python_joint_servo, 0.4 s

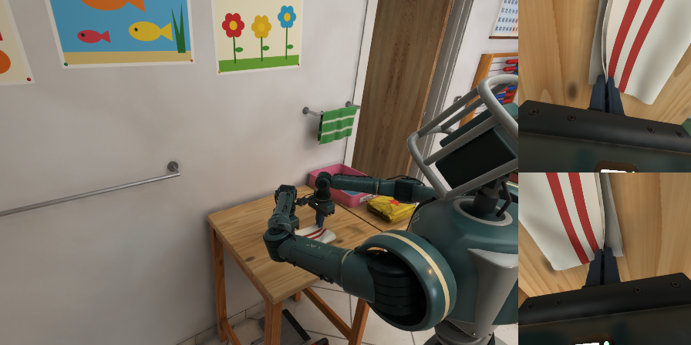R joints 73 14 -78 56 72 -89 -50, 580 -104 26, -1 -1 -100, 100 2 -1, 3. L joints 72 12 -76 57 71 -88 -46, 575 83 25, 0 -1 -100, -100 -1 0, 3. Torso joints 412. Base. Camera -165 665 762, 77 -47 -43, -52 -85 1
right.servo_j([1.277, 0.236, -1.354, 0.973, 1.252, -1.547, -0.880])
right.gripper.move(0.003)
left.servo_j([1.259, 0.216, -1.332, 1.001, 1.232, -1.538, -0.811])
left.gripper.move(0.003)
torso.move(0.412)
base.move(0.000, 0.000, 0.000)

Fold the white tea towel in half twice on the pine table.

right.servo_j([1.279, 0.232, -1.353, 0.962, 1.252, -1.547, -0.886])
right.gripper.move(0.018)
left.servo_j([1.261, 0.214, -1.330, 0.994, 1.231, -1.537, -0.809])
left.gripper.move(0.018)
